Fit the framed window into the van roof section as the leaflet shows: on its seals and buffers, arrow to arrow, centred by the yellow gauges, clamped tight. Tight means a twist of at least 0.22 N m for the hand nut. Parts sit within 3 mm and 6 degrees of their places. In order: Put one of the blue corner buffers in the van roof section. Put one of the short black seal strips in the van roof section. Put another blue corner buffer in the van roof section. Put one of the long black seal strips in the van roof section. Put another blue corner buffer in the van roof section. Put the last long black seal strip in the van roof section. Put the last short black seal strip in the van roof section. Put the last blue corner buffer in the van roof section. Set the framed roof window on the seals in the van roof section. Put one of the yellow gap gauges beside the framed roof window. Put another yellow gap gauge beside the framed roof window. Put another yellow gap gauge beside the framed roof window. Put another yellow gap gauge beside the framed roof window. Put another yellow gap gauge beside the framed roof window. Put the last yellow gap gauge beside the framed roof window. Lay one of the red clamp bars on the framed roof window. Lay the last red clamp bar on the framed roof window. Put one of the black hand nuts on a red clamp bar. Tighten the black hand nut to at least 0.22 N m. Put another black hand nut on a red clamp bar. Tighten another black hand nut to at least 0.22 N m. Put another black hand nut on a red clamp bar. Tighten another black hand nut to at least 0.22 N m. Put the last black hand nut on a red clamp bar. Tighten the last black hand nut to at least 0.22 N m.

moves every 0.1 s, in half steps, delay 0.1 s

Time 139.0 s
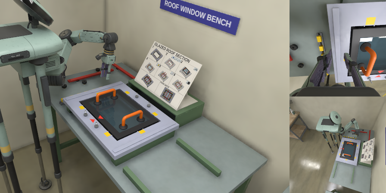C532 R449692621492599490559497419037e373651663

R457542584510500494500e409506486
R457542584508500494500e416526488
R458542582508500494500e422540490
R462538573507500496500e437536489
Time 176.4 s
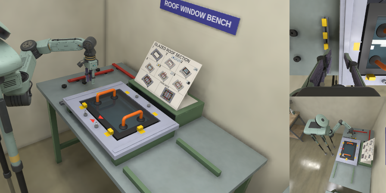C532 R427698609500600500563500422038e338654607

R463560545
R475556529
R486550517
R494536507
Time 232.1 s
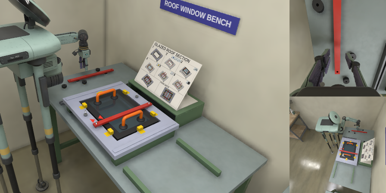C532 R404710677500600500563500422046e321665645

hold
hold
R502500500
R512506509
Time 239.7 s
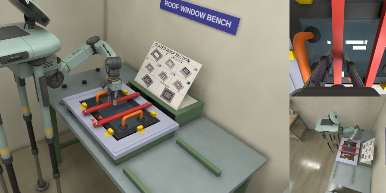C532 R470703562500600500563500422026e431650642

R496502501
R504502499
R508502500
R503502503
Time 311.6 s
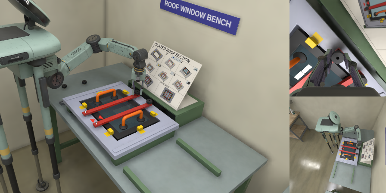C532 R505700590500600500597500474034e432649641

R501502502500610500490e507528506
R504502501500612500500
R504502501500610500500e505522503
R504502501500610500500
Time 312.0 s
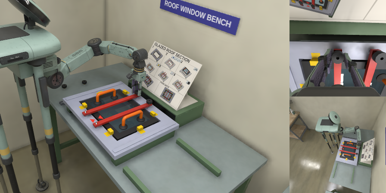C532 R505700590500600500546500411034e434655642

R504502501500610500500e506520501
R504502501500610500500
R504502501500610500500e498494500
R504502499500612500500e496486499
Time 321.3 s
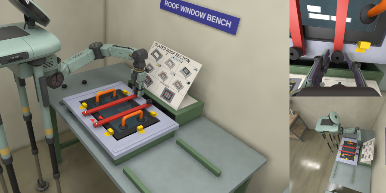C532 R505699590500600500430500572049e435658643

R477450517500490500500e466440506
R450458535500478500500e440448527
R426476550500468500500e421474545
R416492560498464500500e410488550
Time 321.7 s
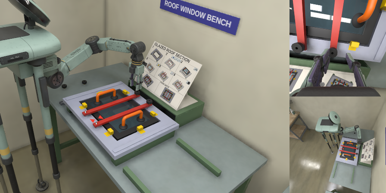C532 R497690595501600500422500563049e423648648

R413502562500462502500e404498549
R414508560500462502500e405504543
R413512562500462502500e400508540
R414514560500462502500e398506531
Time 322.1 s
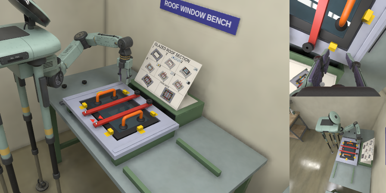C532 R476690610501600500406501535049e401649658

R414516560500462502500e395510524
R414516560500462502500e393514520
R411518561500462502500e388514512
R413522562500462502500e388516504
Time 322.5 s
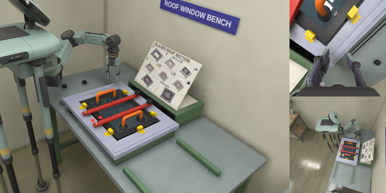C532 R457694623501600500400501507049e376651662

R416522560500462502500e390520496
R414524560500462502500e390522488
R414526560500462502500e389524482
R416526558500464502500e395518473
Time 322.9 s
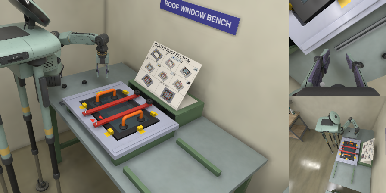C532 R438699636501600500402501478049e352656659

R414528560500462502500e389494455
R416528558500464500500e400490447
R416528558502464500500e409506449
R423530554501466502500e424518457
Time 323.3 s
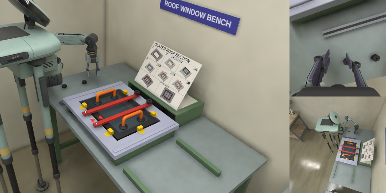C532 R421705647501600500411500455049e329657648

R434530546500472502500e441522463
R453530534500480500500
R468532523502486500500
R483528512501492502500
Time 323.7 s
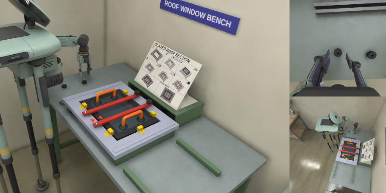C532 R408712657501600500422500438049e319662642

R493520504500496502507
R500512502
R500504500
hold
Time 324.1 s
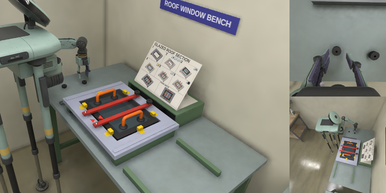C532 R407715657500600499423500436056e318664642

hold
hold
R502514500
R503530503
R503540503e499518504
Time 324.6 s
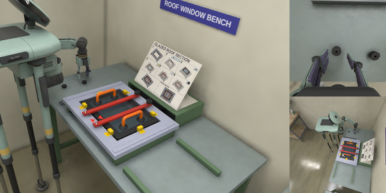C532 R407718657500600500423499436056e318666642

R504542501e498512501
R502538500502500499500e496514499
R502530500
R500518500
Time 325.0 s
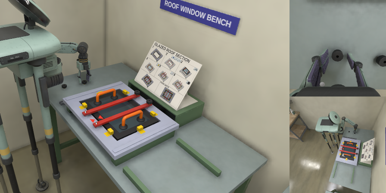C532 R407727658500600500423500437056e318669643

R500510500
hold
hold
R500500500500500500470
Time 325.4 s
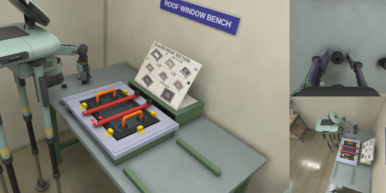C532 R407728658500600500423500436056e318670643

hold
hold
hold
hold
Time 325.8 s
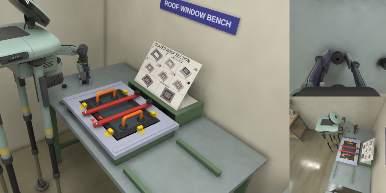C532 R407728658500600500423500436035e318670643

hold
hold
hold
hold
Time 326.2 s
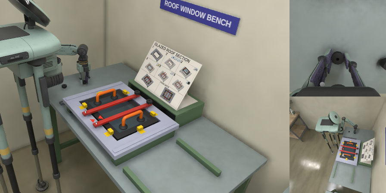C532 R407728658500600500423500436034e318670643

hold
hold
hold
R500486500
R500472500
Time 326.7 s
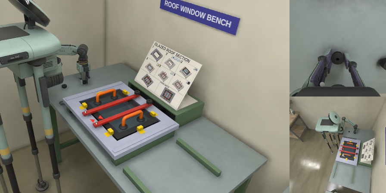C532 R407726658500600500423501436034e318669643

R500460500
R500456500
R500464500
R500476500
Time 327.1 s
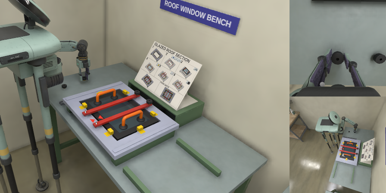C532 R407718658500600500423501436035e318666642

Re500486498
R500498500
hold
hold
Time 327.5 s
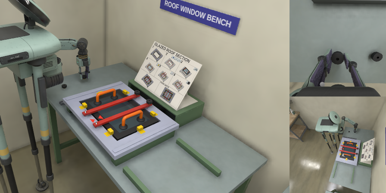C532 R407717658500600500423500436034e319664642

B496500500
B483501499
B468503499
B457504498
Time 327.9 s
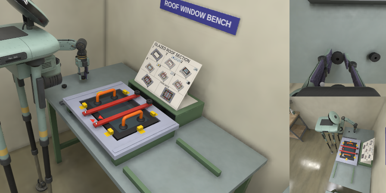C532 R401717651500600500423500437034e314664638

B455504498
B462503499
B477502499
hold
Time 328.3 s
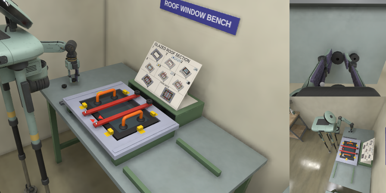C532 R390716641501600501422501437034e302664627

hold
hold
hold
hold
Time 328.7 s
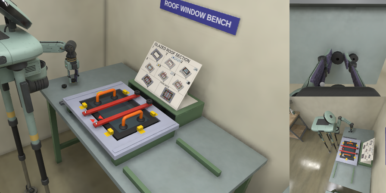C532 R391717642500600500422500437034e302664627

hold
R507494489500496500500
R516486477500492500500
R528476461500486500500
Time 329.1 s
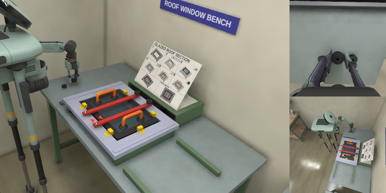C532 R394715639500600501425501434034e304663628

R535468447500480500500e532460514
R543460432500474500500e541450516
R547456423498472500500e547448517
R548456419498472500500e554442515
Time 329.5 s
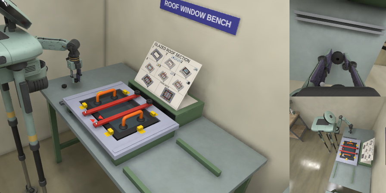C532 R402707626500600501437501422034e312652631

R548458419498470500500e558444514
R547458417498468500500e566468524
R545458414498470500500e576486533
R542464411498470500500e583486530
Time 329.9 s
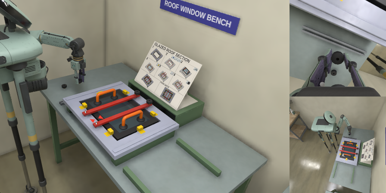C532 R412698608500600501457501410034e327644636

R540472411498468500500e594492529
R541478405498466500500e608496528
R539482406498468500500e611492518
R537484404498468500500e618494512
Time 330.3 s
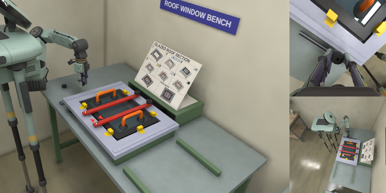C532 R422692585500600501483501402034e350641641

R533484403498468500500e626502506
R532486401498466500500e634506497
R530490402499466498500e633508485
R528490400499466498500e627496469
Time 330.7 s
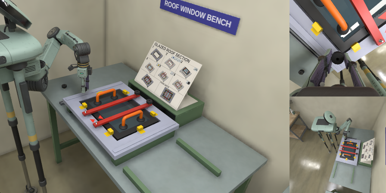C532 R428690566500600501505501400034e379641640

R526490401498468500500e619494457
R522492400498468500500e621504449
R519494404498468500500e614510443
R515500413498472500500e596508443
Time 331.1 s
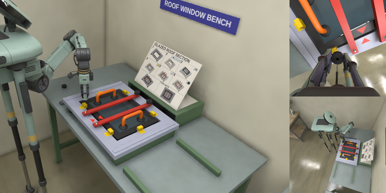C532 R434688542500600501531501405034e406640629

R511510429498478500500e574510450
R507524454498484500500e547514468
R504536476
R502534492499498498500
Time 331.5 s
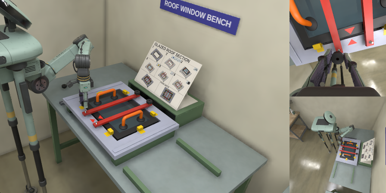C532 R435694533500600501540501408034e417642621

R500522498
R500510500
hold
hold
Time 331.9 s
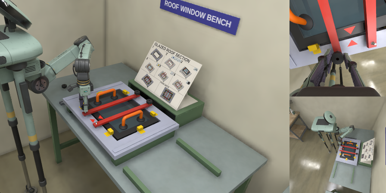C532 R435696533501600500540500408034e417643621

hold
R503500503
R505502503
R504506501
R500508500
R498510500
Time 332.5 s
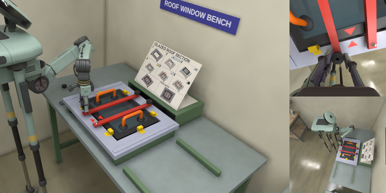C532 R436697533501600500540500408034e417644621

R500512500
R500512500
R500510500
hold
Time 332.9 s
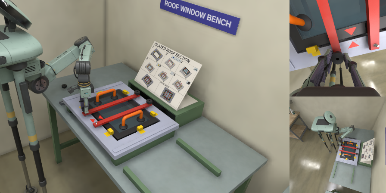C532 R436699533500600501540500408034e418645621

hold
R500502500500542500500
R500502500500588500500
R500502498500606500500
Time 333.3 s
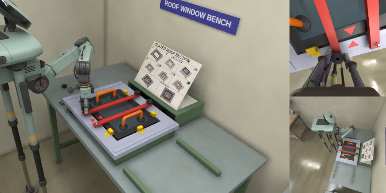C532 R436699533500600500509500400034e421650622

R500502498500604500500e524544493
R500502500500604500500e507514498
R500502500500606500500e498496500
R500502500500606500500e500502500
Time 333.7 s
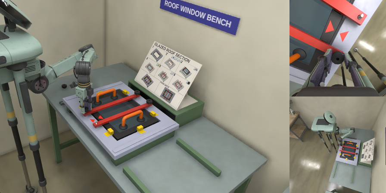C532 R435699533500600500443500418034e423655621

R500502500500604500500e499496498
R500502500502604500500e503500497
R500502500502604500500e503500497
R500502500500604500500e502506499
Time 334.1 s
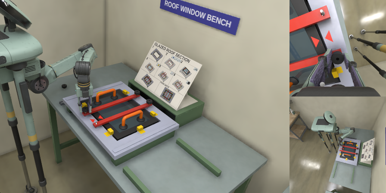C532 R435699533500600500402500483034e424655621

R500502500500606500500e502506500
R500502500500606500500e500500500
R500502500500608500500e500500500
R500502500500606500500e498496500
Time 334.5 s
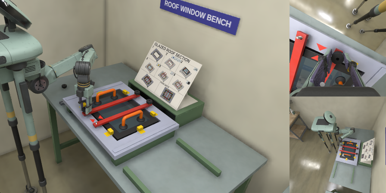C532 R435699533500600500419500558034e424656621

R500502500500606500500e500500500
R502502500500604500500e498496500
R502502500500606500500e498498501
R502502500500604500500e502506499
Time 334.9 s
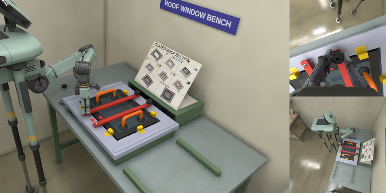C532 R435699533500600500495500600034e423655621

R502502500500606500500e498496501
R502502500500606500500e502504499
R502502500500606500500e502506500
R502502500500604500500e507514498
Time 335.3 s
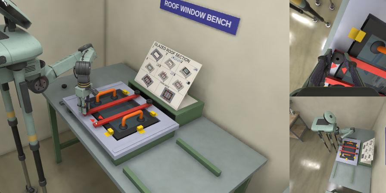C532 R435699534500600500561500579034e423656621

R502502500500598498500
R500502500500560500500e512524495
R500502498500520500500
hold
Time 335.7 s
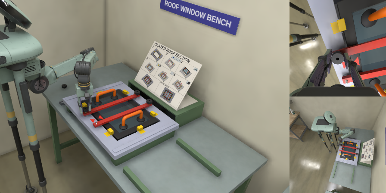C532 R435700534500600500594500534034e425660621

hold
R500500500
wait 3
R500502500500454500510
R500502498500410500500e478452507
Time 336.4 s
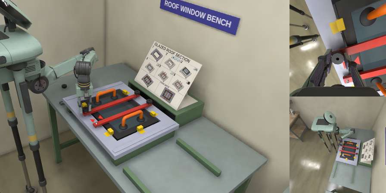C532 R435700533500600500583500555038e425659621

R500502498500394500500
R500500500500394500500e470444505
R500500500500390500500
R500500500500392500500e487476501
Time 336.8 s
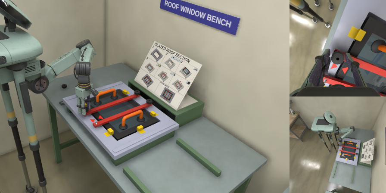C532 R435700533500600500518500598044e419646622

R500500500500392500500e500500500
R500500500500392500500e498496500
R500500498500394498500e500498500
R500500498500394498500e505510503
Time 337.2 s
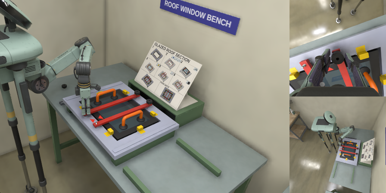C532 R435700533500600500440500580044e418645622

R502500500500390500500e500500500
R502500500500390500500e502502500
R500500500500394500500e498498501
R500500500498394500500e498500501
